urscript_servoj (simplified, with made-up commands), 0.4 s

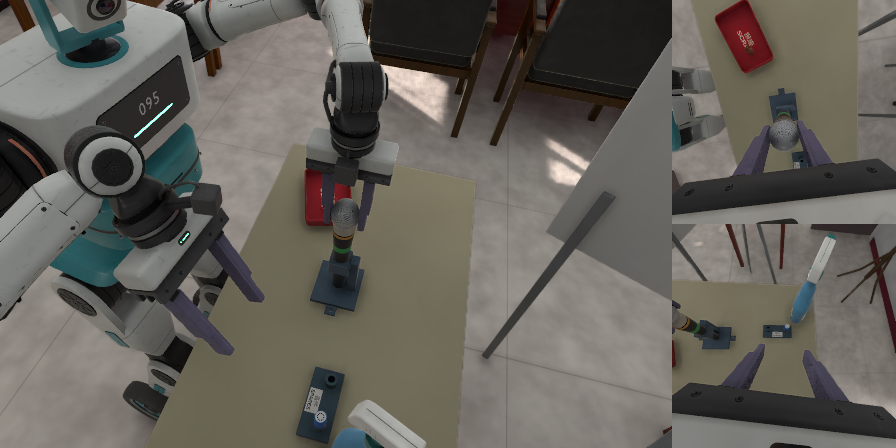R joints 100 59 -67 126 -92 101 65, 438 -237 267, 45 0 -89, 1 -100 0, 71. L joints 116 11 -104 76 -63 88 160, 489 26 217, 0 0 -100, 99 14 0, 48. Torso joints 361. Base. Camera 637 -461 803, -21 61 -76, 92 38 5
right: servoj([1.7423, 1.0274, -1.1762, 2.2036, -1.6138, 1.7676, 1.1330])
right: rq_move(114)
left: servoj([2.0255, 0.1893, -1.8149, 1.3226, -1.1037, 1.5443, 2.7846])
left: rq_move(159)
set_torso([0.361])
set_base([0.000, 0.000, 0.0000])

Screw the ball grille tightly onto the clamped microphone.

right: servoj([1.7430, 1.0274, -1.1757, 2.2050, -1.6131, 1.7682, 1.1343])
left: servoj([1.9580, 0.2078, -1.7104, 1.3322, -1.1924, 1.6059, 1.9264])
left: rq_move(179)
